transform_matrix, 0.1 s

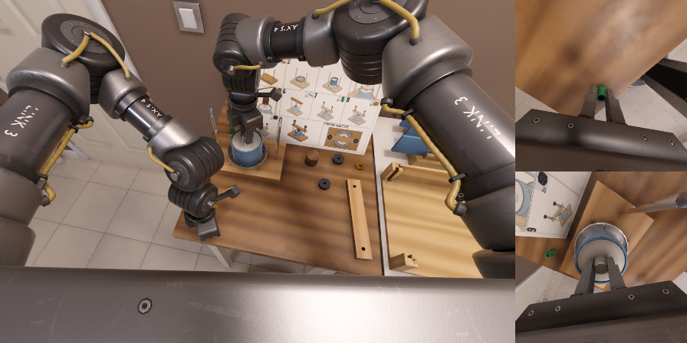R 554 46 124, 0 0 -100, -85 -53 0, 23. L 308 134 28, 0 0 -100, -94 -34 0, 16. Base. Camera 119 2 640, 52 1 -85, 2 -100 0
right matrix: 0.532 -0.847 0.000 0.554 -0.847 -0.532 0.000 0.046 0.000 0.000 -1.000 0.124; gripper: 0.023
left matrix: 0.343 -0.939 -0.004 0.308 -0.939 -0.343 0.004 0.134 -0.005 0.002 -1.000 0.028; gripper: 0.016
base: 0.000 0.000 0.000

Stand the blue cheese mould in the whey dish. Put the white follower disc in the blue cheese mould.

right matrix: 0.532 -0.847 0.000 0.554 -0.847 -0.532 0.000 0.046 0.000 0.000 -1.000 0.119; gripper: 0.014
left matrix: 0.343 -0.939 -0.003 0.308 -0.939 -0.343 0.005 0.134 -0.006 0.001 -1.000 0.028; gripper: 0.009
